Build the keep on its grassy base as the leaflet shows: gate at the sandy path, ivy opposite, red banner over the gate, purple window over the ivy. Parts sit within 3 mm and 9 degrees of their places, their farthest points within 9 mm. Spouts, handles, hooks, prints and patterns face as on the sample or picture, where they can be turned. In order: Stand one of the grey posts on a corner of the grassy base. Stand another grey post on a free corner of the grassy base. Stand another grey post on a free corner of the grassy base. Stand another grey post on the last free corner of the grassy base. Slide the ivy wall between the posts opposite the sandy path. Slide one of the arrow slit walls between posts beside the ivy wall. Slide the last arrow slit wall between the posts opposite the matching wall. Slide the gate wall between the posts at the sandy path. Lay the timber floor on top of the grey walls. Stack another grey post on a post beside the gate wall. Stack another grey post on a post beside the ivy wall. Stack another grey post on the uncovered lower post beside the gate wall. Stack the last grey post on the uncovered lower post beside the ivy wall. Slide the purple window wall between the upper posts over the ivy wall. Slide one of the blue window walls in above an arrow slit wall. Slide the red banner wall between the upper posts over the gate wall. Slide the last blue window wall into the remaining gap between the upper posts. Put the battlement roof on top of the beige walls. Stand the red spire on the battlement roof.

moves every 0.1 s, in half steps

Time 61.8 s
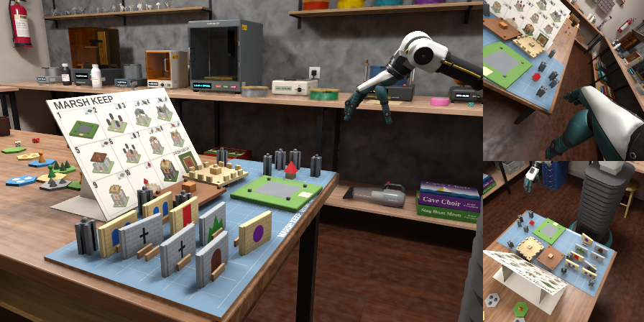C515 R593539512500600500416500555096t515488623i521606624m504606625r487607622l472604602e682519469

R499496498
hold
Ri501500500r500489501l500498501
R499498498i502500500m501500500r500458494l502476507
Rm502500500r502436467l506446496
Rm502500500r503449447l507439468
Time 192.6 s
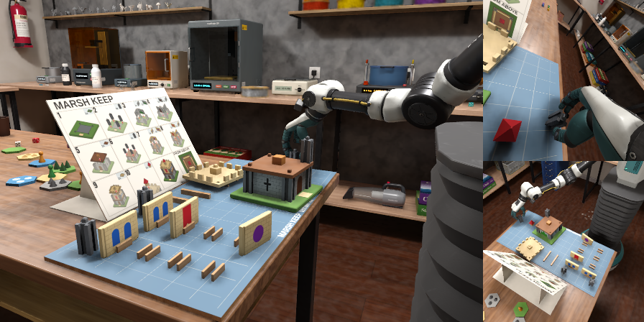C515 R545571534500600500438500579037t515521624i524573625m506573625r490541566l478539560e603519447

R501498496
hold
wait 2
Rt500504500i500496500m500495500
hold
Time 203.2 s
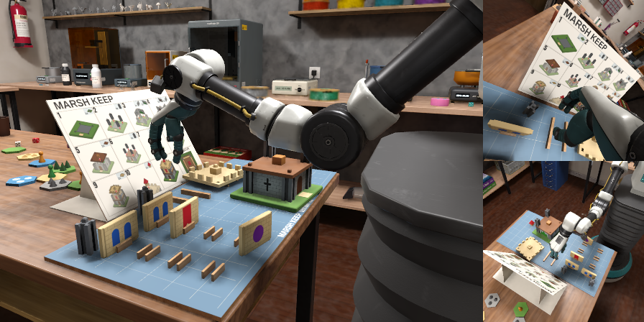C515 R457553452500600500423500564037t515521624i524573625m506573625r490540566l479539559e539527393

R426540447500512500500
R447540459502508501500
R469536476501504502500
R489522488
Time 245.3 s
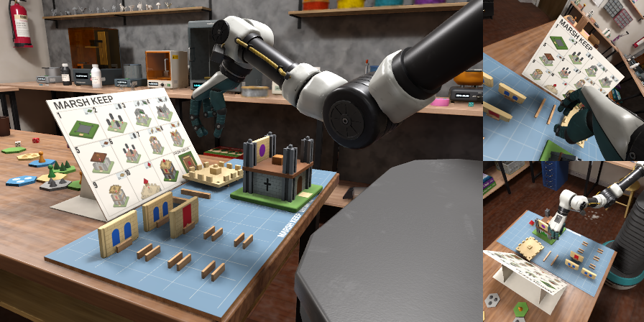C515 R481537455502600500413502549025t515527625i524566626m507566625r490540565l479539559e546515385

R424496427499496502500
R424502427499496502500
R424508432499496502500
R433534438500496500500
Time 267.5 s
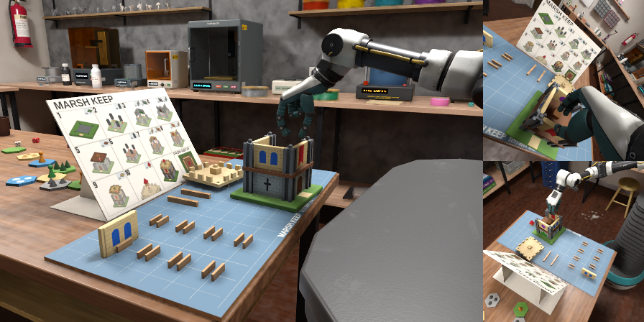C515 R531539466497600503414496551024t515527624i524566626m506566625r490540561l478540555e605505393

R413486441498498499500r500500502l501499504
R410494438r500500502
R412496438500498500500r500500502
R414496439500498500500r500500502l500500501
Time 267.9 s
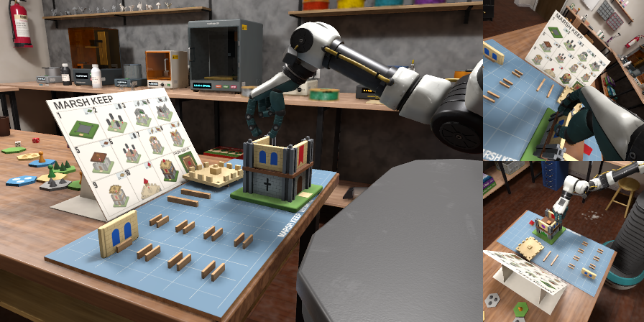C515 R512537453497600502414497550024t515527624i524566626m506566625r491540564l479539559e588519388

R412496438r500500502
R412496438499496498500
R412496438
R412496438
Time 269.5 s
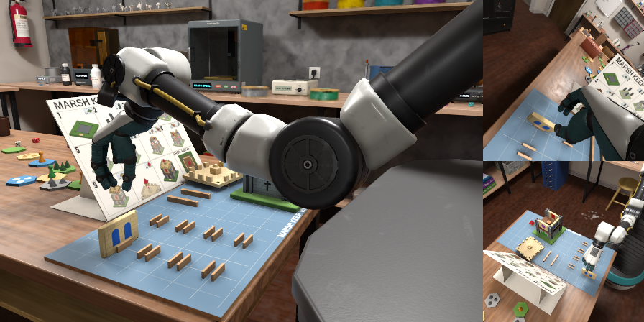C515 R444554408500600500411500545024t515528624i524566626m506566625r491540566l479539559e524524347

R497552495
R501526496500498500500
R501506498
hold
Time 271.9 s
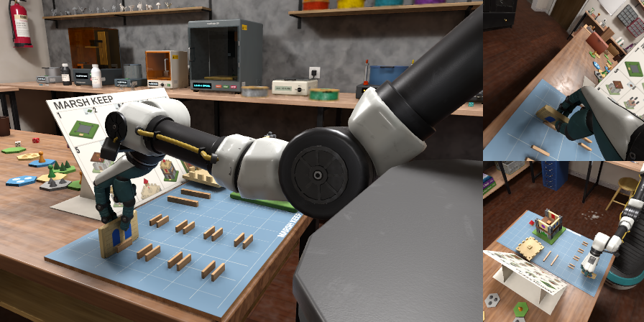C515 R444571407500600500410500544009t515534625i524558626m507558626r491540566l479539559e526527346

Rt502513495i499493497m499495497r499500498l500501498
R501486496499500502500t502518493i498490496m499493496r500500497l501500497
R501466496t502515495i499492497m499494497l501500497
R515450500502494501500t501515495i498491497m500493497r500500497l501501497
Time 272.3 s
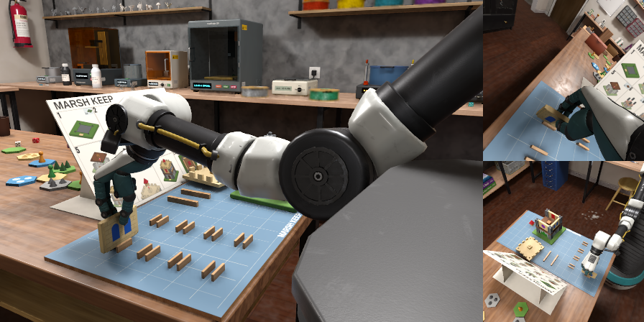C515 R444567407499600500410499544007t515535624i524557626m506557625r491540563l479539557e526527346

R538442505502482499500r500500497l501500498
R559450511502474499500l500500498
R573462513504470499500r500500497l500500498
R570478510502472499500t502514495l500500498
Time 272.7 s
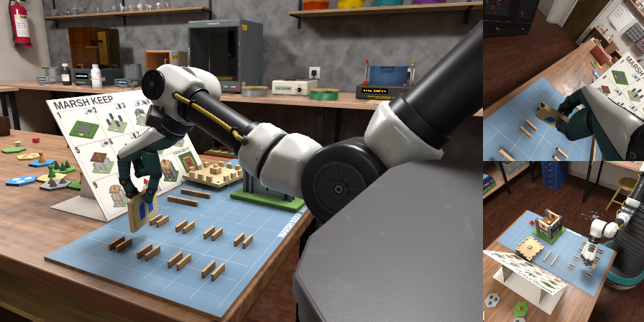C515 R457559410500600503403499526007t515535624i524557626m507557625r491540559l479540554e533531349

R558484509502478499500i499492497m499494497r500501497l500501498
R534488504501486498500t502513496m499494498l500501498
R515492500
Rr499501499l500501499
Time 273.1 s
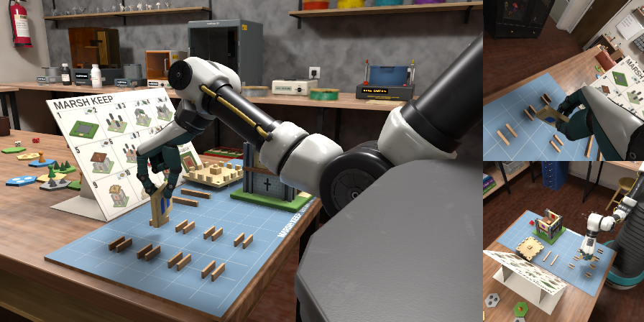C515 R464558411500600503402500517007t515535624i524556626m506557625r491541557l479541552e539533353

hold
Rt501512496i498493497m500495497r499501499l500501499
Ri498494498r500502499 B500499500
Rt501511497m500495498 B499494503
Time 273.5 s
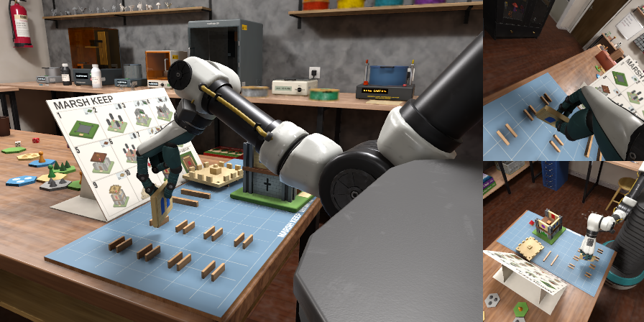C515 R464557411501600503402500517007t515535624i524557626m506557625r490543556l478542551e539533353

Rt502512496m500495498 B498488506
Rt502513496i499493498 B498482509
B497476512
B496470516
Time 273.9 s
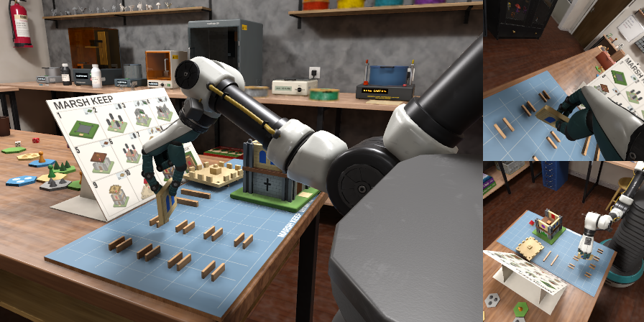C515 R466558415501600503401500514007t515535624i524557626m507558625r490543556l478542551e543533359

Rt501511497 B496465518
B495462520
Rt501510497 B495458522
Ri499494498m499496498 B495453525
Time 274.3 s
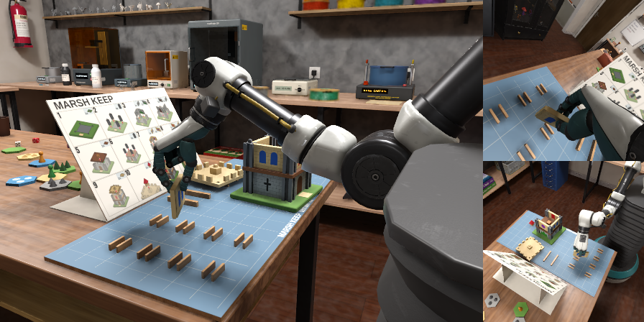C515 R470557422500600503400500508007t515535624i524556626m507558625r490543556l478542551e550533370

Rt501509497i499495498 B494450526
Rm500496498 B494448527
Rt501508497 B494447527
Rt502510497 B494446528
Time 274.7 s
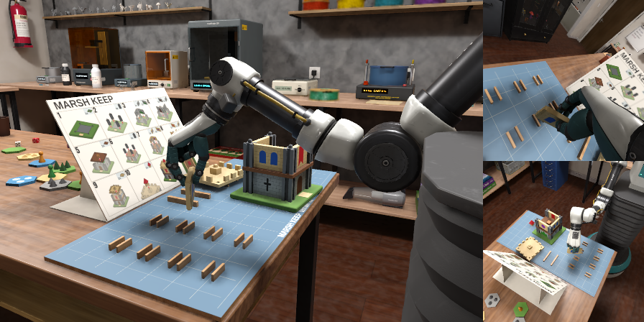C515 R474558432500600503400500500007t515534624i524556626m507557625r490543556l478542551e558533386

Rt502511497i499494498 B494447528
Rt502513497i498493498m499495498 B494448527
Rt502513496 B494449527
Ri498493497 B494452525
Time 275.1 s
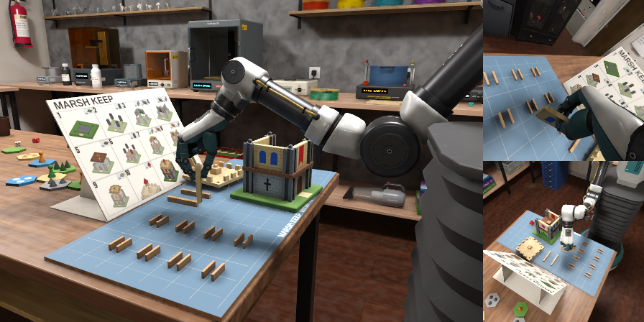C515 R478558442500600503400500491007t515535624i524557626m506558625r490543556l478542551e565533404

Rt501510497 B495455524
Rt501509497i499494497m500496498 B495458522
Ri499494498 B495462520
B496467517
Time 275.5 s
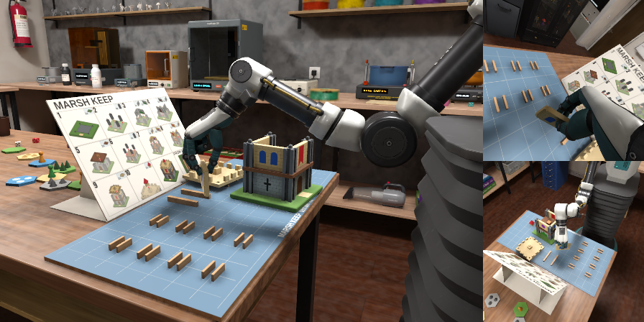C515 R480558450499600503401500485007t515535624i524557626m506558625r490543556l478542551e570533418

Rt502511497m500495498 B497472515
Ri499493498 B497478511
B498484508
B499489506
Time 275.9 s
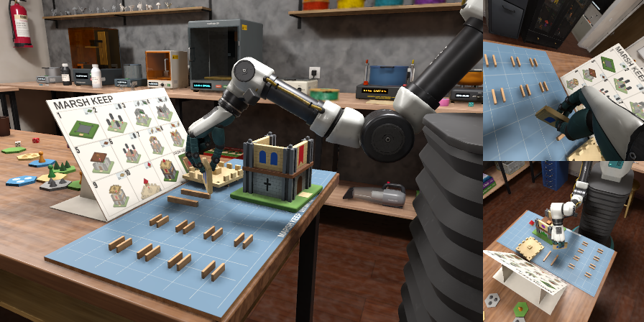C515 R481557454499600503402500481007t515535624i524556626m507558625r490543556l478542551e572533426

Rt501510497i499494498m499496498
Rt501509497
Rt501508497i499495498
hold
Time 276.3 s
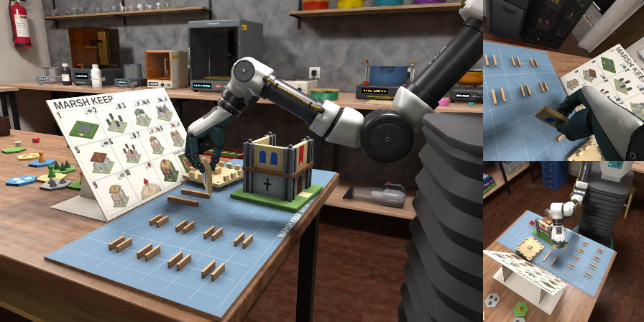C515 R481557453499600503402500481007t515534624i524556626m506557625r490543556l478542551e572533427

Rt501509497
Rt502512497i498494498m500495498
Rt502514496i498493498m500494498
Rt502515495i498492497m500494497
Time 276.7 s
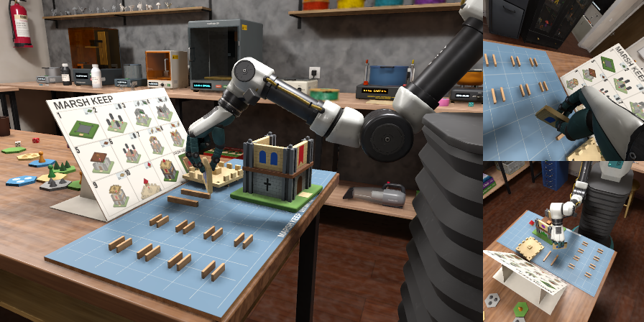C515 R481558454499600503402500481007t515535624i524557626m506557625r490543556l478542551e572533427

Rt502513496
Rt502512496i498493497m500495497
R501494498t502511497m500495498
R502478499500494500500i499494498
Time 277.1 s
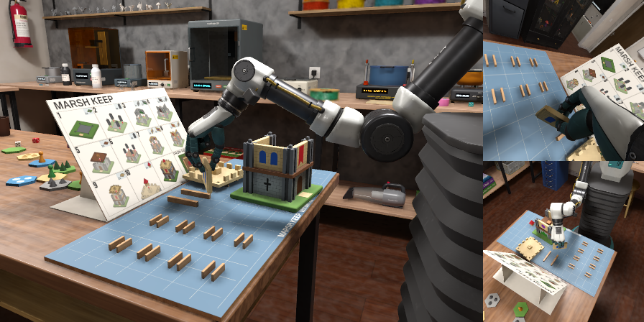C515 R481557454499600503402500481007t515535624i523557626m507557625r490543556l478542551e572533427

R504456499502488501500i499493498
R508430502504482501500
R515412505504476501500
R526404512504472501500t501509497i499494498m499496498
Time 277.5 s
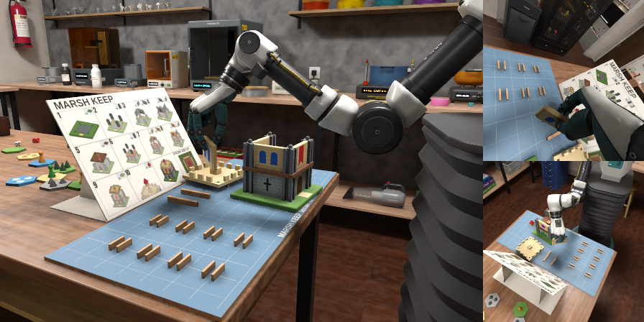C515 R483542455498600505406500466007t515535624i524556626m507557625r490543556l478542551e569530431

R539410522502472501500
R557428534502472501500t501508498i499495498
R574448545504470501500m500497499
R583468550504470501500
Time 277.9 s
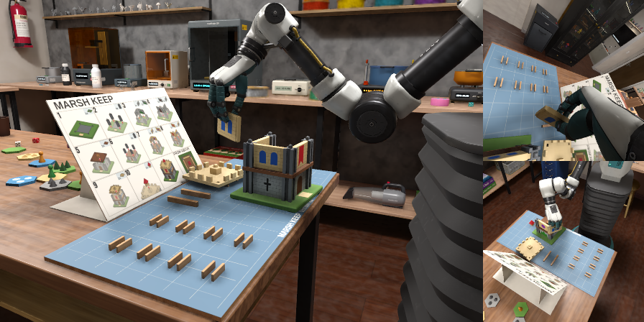C515 R496529464495600508415500447008t515534625i524556626m506557625r490543556l478542551e573527447

R587482551502470501500t501510497
R587490551502470501500
R587492553501472502500t501508497
R588492553501470502500t501508498
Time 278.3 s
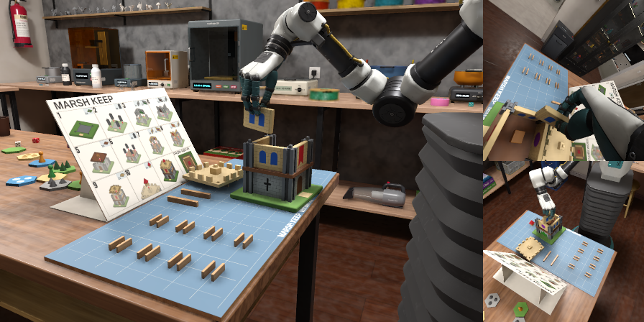C515 R514527476492599508429500430008t515534624i524557626m507558626r490543556l478542551e595522471

R591494552501470502500r500500501l500500501
R587496551501472502500t501510497i499494498m499495498
R578500546499474502500
R555510533500482500500t501509497i499495498m499496498r500500499
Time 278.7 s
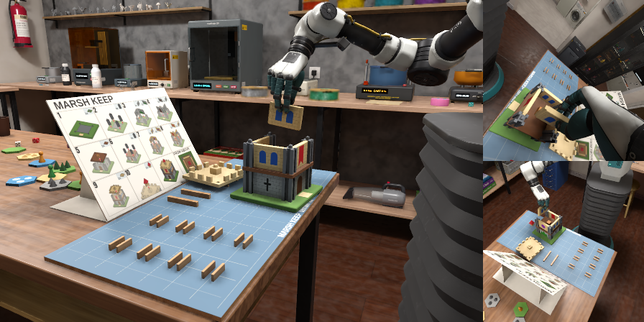C515 R531528486488599508445500417007t515535624i524556626m506558626r490543557l478542552e622499491

R530520517500490500500m500496498l500500499
R511516505500494500500
R502506501t501510497i499494498
Rt501511497m500495498
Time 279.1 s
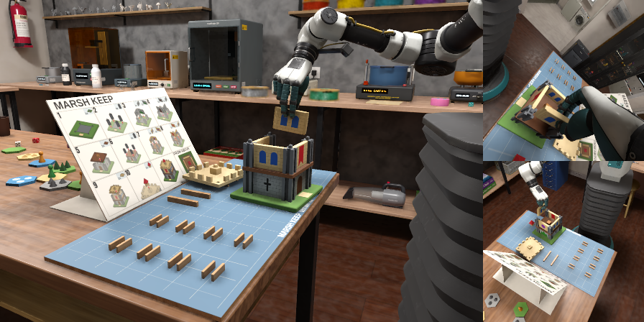C515 R534531488488599507448500415007t515534624i524556625m506558625r490543556l478542551e627493493

hold
Ri498494498
hold
hold
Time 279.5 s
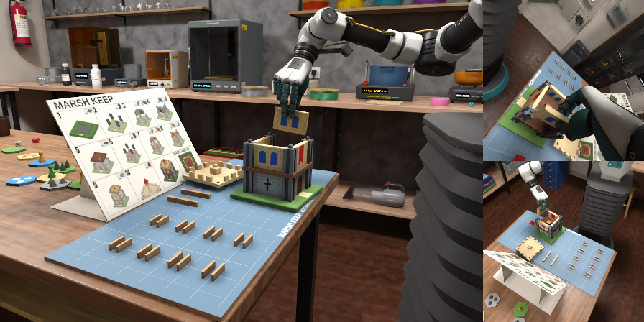C515 R534531488488599507448500415007t515535624i524557626m507558626r490543556l478542551e627494493

Rt501509497i499494498m499496498
Ri499495498
R499496496
hold
Rt502511497i499494498m500495498
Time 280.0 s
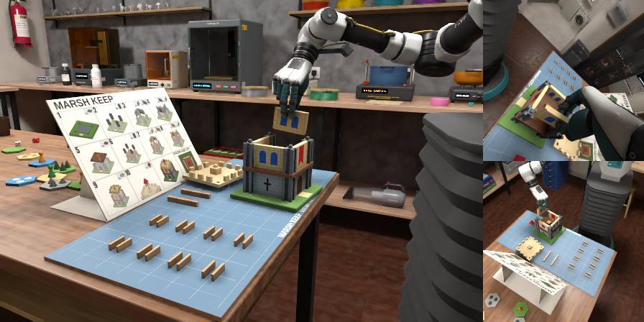C515 R534531488488599507448500415007t515534624i524557625m506557625r490543556l478542551e627494493

Rt502512496i499493498m500495497
Rm500494497
hold
R501502498501502504500m499495498
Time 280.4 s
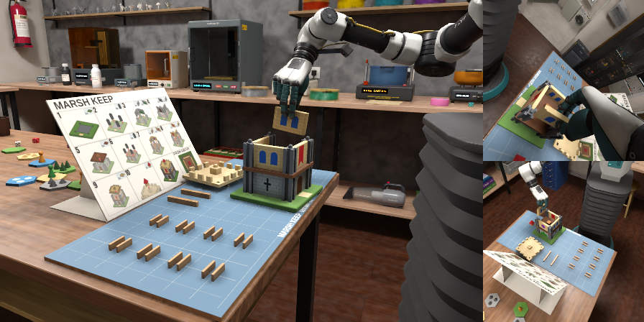C515 R534531488488599507448500415007t515535624i524556626m507557625r490543556l478542551e627494493

R501508496500504508500
R501510496500504506500
R501510496
R499508498
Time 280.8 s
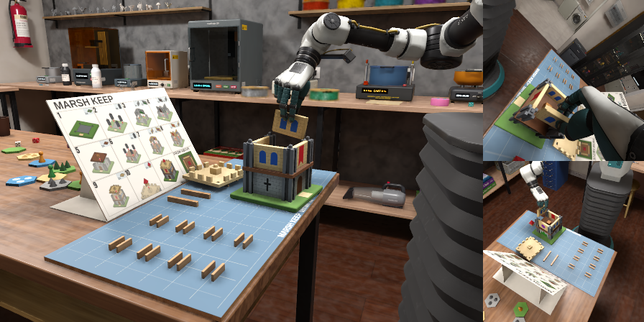C515 R534534488484598508446498416007t515535624i524556626m506557625r490543556l478542551e630490494

R501506498
R501502496
R503498497499500498500
R501496498497500495500t501511497
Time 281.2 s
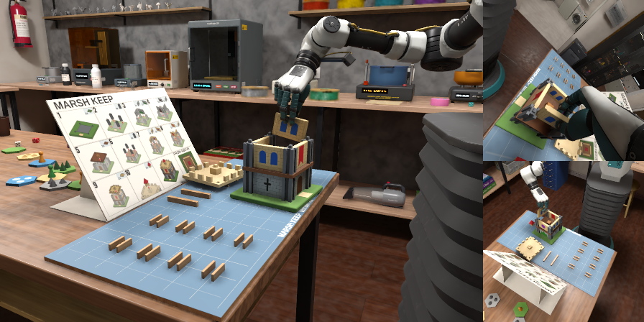C515 R534536487485599507446498416007t515535624i524557626m506557625r490543556l478542551e630491493

R498498499495500494500
R496500501494500492500
R493502502495500488500
R491502502495500488500t501510497i498494498
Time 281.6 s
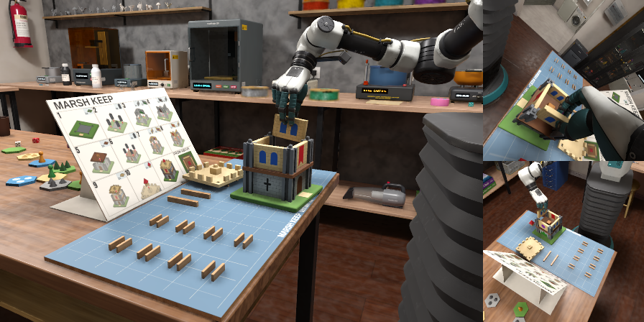C515 R533536488491600503446498416007t515534624i524556626m506557625r490543556l478542551e624500490

R491506502495500490500m500496498
R496516499496500493500
R499528498
R501540498
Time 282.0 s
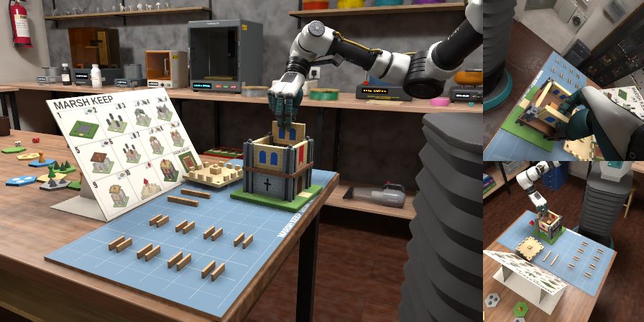C515 R532541488497600500446498416007t515534624i523557626m506557625r490543556l478542551e618508487

R502548499t500509497
R501540498
R501522498
R501508496
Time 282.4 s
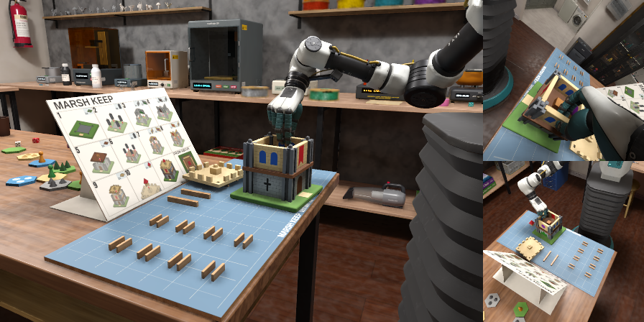C515 R532550488497600500446498416007t514534624i523556626m506557625r490543556l478542551e618512484

Rt501511497
R501498498
Rt501512497m500495498
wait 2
R501496498t501508497i500495498m500496498
R501494498t500503499i500498499m500499499
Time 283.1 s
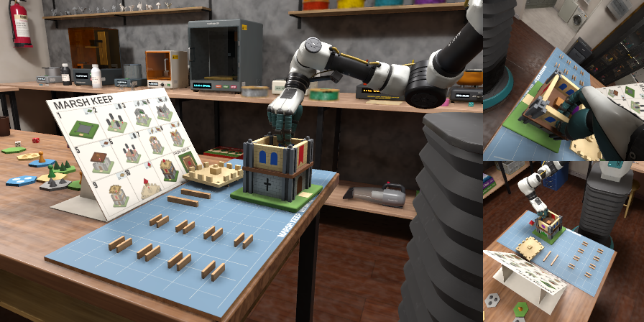C515 R532550488497600500446498416007t514535624i523557626m506557625r490543556l478542551e618512483

R501490498t500499500i500501500m500501500
R501482498t500497500i499503500m500503500
R501462496t500495500i500505500m500505500
R499448498500502500500t500485500i499516500m500514500r500499502l500499501
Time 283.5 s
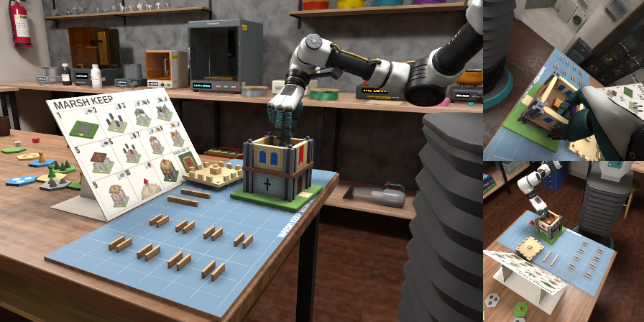C515 R532546488497600500446498416013t514531624i523559626m506560625r490543556l478542551e618510485

R485452502500516500500t500489500i500514500r500498506l501498505
R471460508500530500500r500499505l501498504
R457474512500536500500r500499503l501499506
R450484514500538500500t501500500i501500500r500498504
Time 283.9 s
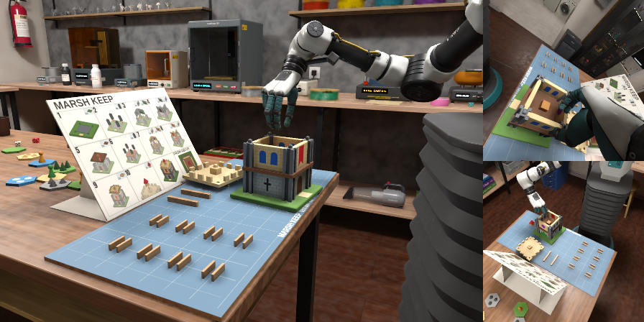C515 R527538490497600501431498427037t514521624i523573626m506573625r490541561l478540555e615509485

R445490515500540500500l500499504
R448492514500538500500l500500502
R448494514500538500500r500500502
R447496516501538498500
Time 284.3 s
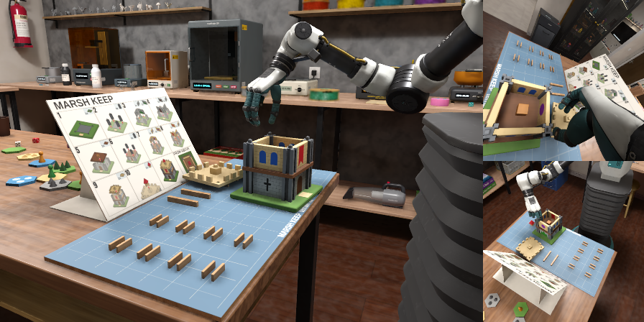C515 R515537494498600500413498450037t515521624i524573626m506573625r490539564l478539559e605516480

R447498516502538499500r500501501
R448498514502538501500r500501501
R448496514502538501500
R450498514500538500500
